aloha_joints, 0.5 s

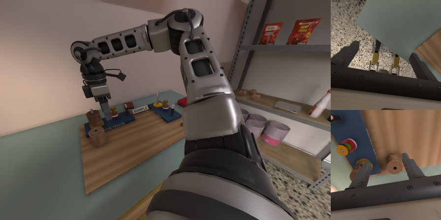R joints -33 136 31 94 -53 78 -37, 448 -318 123, 0 0 -100, -88 48 0, 67. L joints 146 15 -122 72 -36 98 -135, 429 91 287, 0 0 -100, 0 -100 0, 110. Torso joints 248. Base. Head -65 30. Camera 79 -82 347, 37 -78 -50, -90 -43 0
[2.555, 0.261, -2.130, 1.259, -0.631, 1.712, -2.356, 1.00, -0.570, 2.370, 0.536, 1.636, -0.925, 1.369, -0.639, 0.61, 0.248, 0.000, 0.000, 0.000, -1.128, 0.519]

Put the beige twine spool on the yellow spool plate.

[2.555, 0.263, -2.130, 1.264, -0.631, 1.708, -2.355, 1.00, -0.764, 2.387, 0.766, 1.664, -1.023, 1.364, -0.456, 0.61, 0.249, 0.000, 0.000, 0.000, -1.127, 0.519]
